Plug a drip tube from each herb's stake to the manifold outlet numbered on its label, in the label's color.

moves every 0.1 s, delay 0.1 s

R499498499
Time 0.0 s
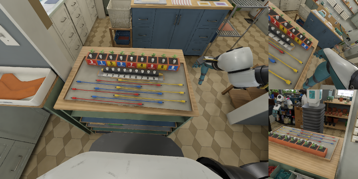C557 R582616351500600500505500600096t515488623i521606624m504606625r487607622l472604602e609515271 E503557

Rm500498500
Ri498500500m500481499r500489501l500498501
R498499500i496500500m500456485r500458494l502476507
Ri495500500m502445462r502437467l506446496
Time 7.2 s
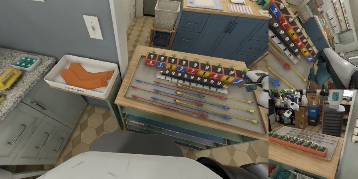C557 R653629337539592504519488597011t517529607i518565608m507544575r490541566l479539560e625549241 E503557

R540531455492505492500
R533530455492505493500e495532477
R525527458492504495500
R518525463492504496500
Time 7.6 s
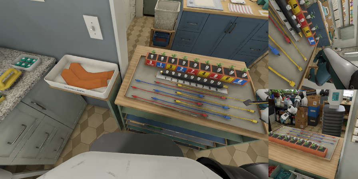C557 R671644318548587490525497597011t517529607i518565608m507544575r490541566l479539560e624563231 E503557

R512520469494503497500
R507514477495502498500
R504507486
R500502494
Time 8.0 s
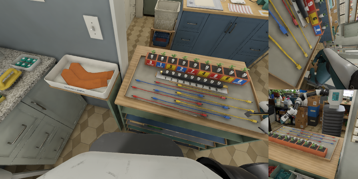C557 R677652306551584480529505596011t517529607i518565608m507544575r490541566l479539560e622571225 E503557

hold
hold
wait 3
R498496499
hold
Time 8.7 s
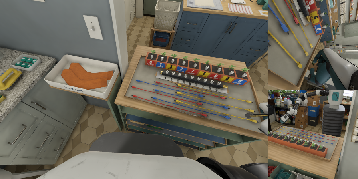C557 R677653305551584480529505596011t517529607i518565608m507544575r490541566l479539560e621572225 E503557

hold
hold
R498506499
R498515499499500500500
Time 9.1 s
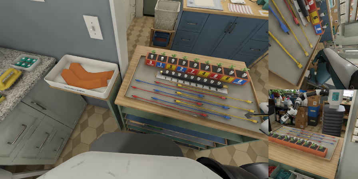C557 R677653305551584480529505596011t517529607i518565608m507544575r490541566l479539560e622570225 E503557

R496518500
R497514500
R498507500
hold
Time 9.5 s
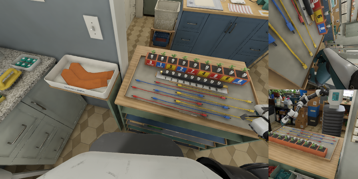C557 R676660305550584479529506595011t517529607i518565608m507544575r490541566l479539560e615587223 E503557

hold
hold
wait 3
R499499500
hold
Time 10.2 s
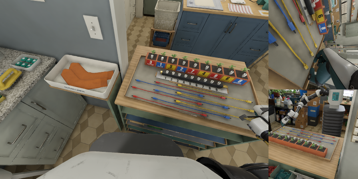C557 R676661305551584480529506595011t517529607i518565608m507544575r490541566l479539560e615588223 E503557

R499498500
hold
R499499499
R501505498
R504512497
R503513498
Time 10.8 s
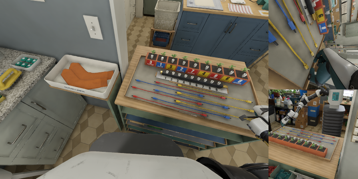C557 R677662305551584479529506595011t517529607i518565608m507544575r490541566l479539560e614590224 E503557

R501511500
R499509500
R498508500
R498506500
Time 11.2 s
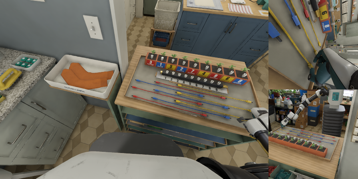C557 R678667304550584480529506595011t517529607i518565608m507544575r490541566l479539560e610597226 E503557

R499504500
hold
hold
Ri500496501
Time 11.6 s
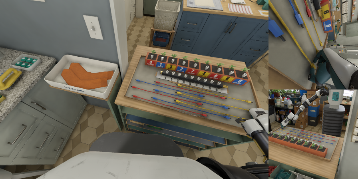C557 R678670304551584480529506596010t517529607i518565607m507544575r490541566l479539560e608599227 E503557

hold
Ri500496501
Ri501495500
Ri501495500
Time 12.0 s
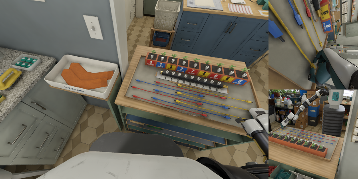C557 R678670305551584480529505596010t517529607i518563608m507543574r490541566l479539560e609599227 E503557

Ri501494500
Ri500494500
Ri500494500
Ri501494500
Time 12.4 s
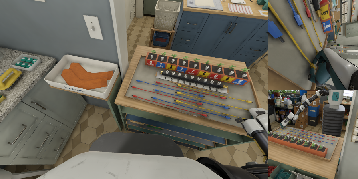C557 R678670305551584480529505596007t517529607i518558608m507543574r490541566l479539560e609599227 E503557

Ri501494499
Ri501496499
Rt501510496i502492495m500500498r500500499l500500498
Rt502518491i503485489m500500497r500500497l500500497
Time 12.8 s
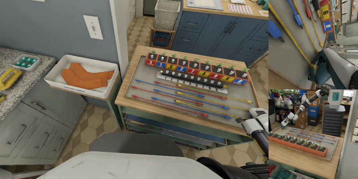C557 R678670305551584480529505596006t517529607i519555608m507543574r490541566l479539560e609599227 E503557

Rt503523487i504480485m500500497
Ri504479484m500500497r500500497l501500497
R498498498t503523486i505478484m500500497r500500497
R499494498i505478484m500500497l501501497
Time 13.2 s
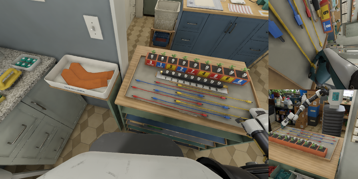C557 R678670305551584480529505596002t518532607i519556608m507544571r490540563l479539557e609599227 E503557

R499490499t502520487i505479485m500500497r500500497
R499487500t501516489i504482488m500500497l500500498
R499486500t500512492i503486492m500500497r500501497l500500498
R498486500t499510493i503488493m500500497l500500498
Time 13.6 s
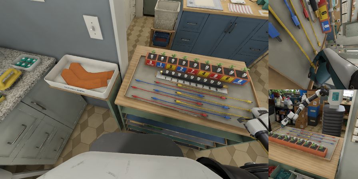C557 R678666304551584480529505596002t519532608i519555609m507544567r490540559l479540554e611595225 E503557

R499486500m500500497r500501498l500501498
R499488500m500501498r500501498
R498492500
hold
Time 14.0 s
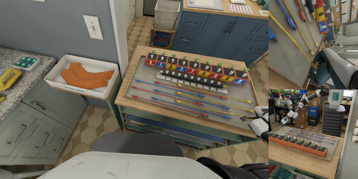C557 R678662304551584480529506596003t519532608i518556609m507544563r490542557l479540551e614590224 E503557

Rm500501499r499502499l500501500
hold
R498497500
R491487501
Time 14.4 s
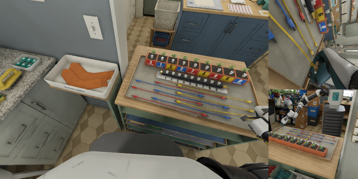C557 R678661304551584480529506595003t519532608i518556609m507545562r490543556l478541551e614589223 E503557

R480477503
R466477507t499511492i503486492
R455484509t499514491i503484490
R449487509t500516489i504483488
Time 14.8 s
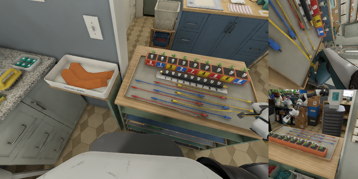C557 R667654307551584480529505596003t518532608i518556609m507545562r490543556l478541551e620576223 E503557

R449488509t501518488i504481486
R450489509t502520486i505479484
R450489510t502519487i505479485
R451489510t501515490i504483489m500500499r500500499l500501499
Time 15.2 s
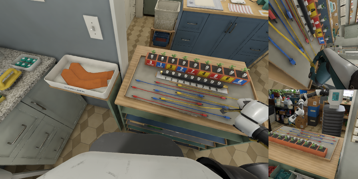C557 R648650310551584480529505595003t517533608i519556609m507545562r490543556l478541551e620576222 E503557

R450490510t500511492i503486491
R450490511t500510493i503487492
R452491511t500512491i503485490m500500501
R457492509t501515490i504483489
